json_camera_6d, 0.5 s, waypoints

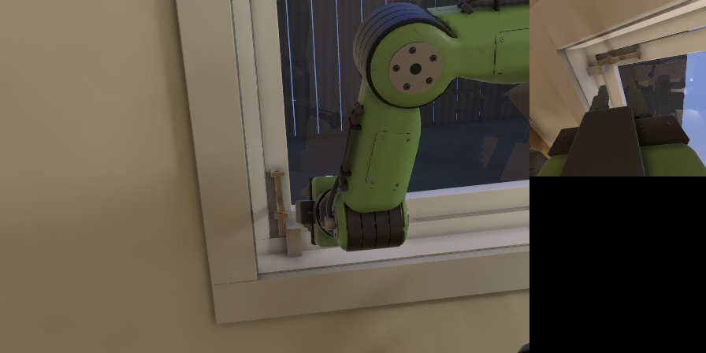R 74 49 1054, -18 1 98, -5 -100 0, 37. Camera 1168, -8 -93 -37
{"arm": {"position": [0.074, 0.049, 1.054], "rotation": [-0.983, 0.047, -0.180, -0.048, -0.999, -0.001], "gripper": 0.037}}

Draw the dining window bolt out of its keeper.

{"arm": {"position": [0.041, 0.062, 1.094], "rotation": [-0.936, 0.199, -0.290, -0.129, -0.961, -0.243], "gripper": 0.037}}
